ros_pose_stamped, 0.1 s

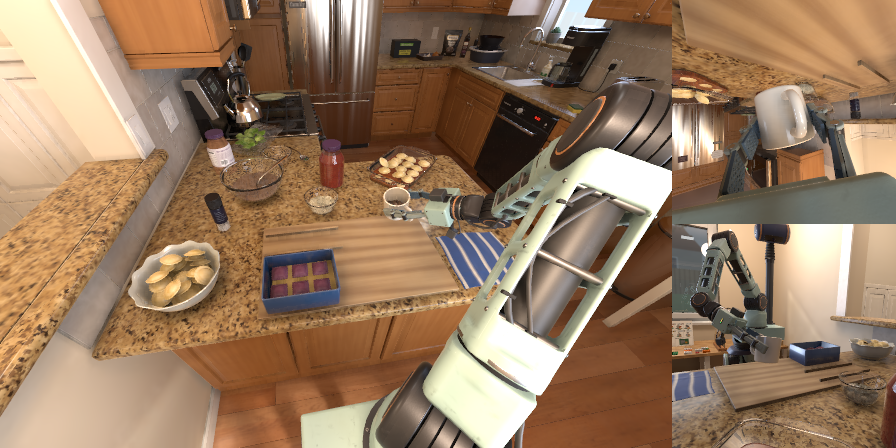R 590 -168 1053, 72 55 -42, -66 72 -20, 76. Base. Camera 2 122 1552, 72 -12 -68, -16 -99 0
pose: {position: {x: 0.5898, y: -0.1684, z: 1.0527}, orientation: {x: -0.356, y: 0.764, z: 0.115, w: 0.526}}
gripper: {position: 0.0759}
base: {forward: 0.0000, left: 0.0000, turn_left: 0.000}

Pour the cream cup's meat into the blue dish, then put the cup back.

pose: {position: {x: 0.5732, y: -0.1345, z: 1.0601}, orientation: {x: -0.430, y: 0.729, z: 0.123, w: 0.518}}
gripper: {position: 0.0659}
base: {forward: 0.0000, left: -0.0002, turn_left: 0.000}
